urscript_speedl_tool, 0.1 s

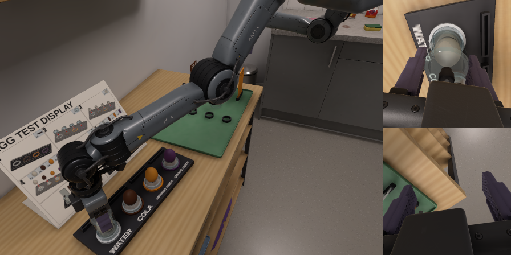R 253 528 1273, 0 100 0, 81 0 58, 94. L -265 580 354, -2 100 -3, -60 1 80, 56. Base. Camera 680, -3 63 78, 100 4 0

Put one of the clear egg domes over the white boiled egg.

speedl(in_tool([0.000, 0.000, 0.000, 0.00, 0.00, 0.00]), a=5) # right
rq_move(0) # right
speedl(in_tool([0.000, 0.000, 0.000, 0.00, 0.00, 0.00]), a=5) # left
rq_move(120) # left
set_base([0.000, 0.000, 0.00])
